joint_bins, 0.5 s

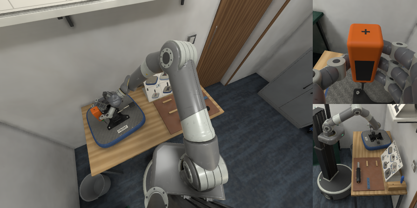R joints -19 51 27 100 40 65 -64, 326 548 272, -59 69 -42, 76 65 -1, 36, tips 0 -32 175, 30 27 178, 0 27 178, -30 28 178. Torso joints 855. Base. Head 5 57. Camera 9 163 931, 54 5 -84, 9 -100 0

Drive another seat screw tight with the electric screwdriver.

131 127 130 138 134 122 121 35 128 128 128 128 128 128 128 128 128 128 128 128 128 128 128 128 128 128
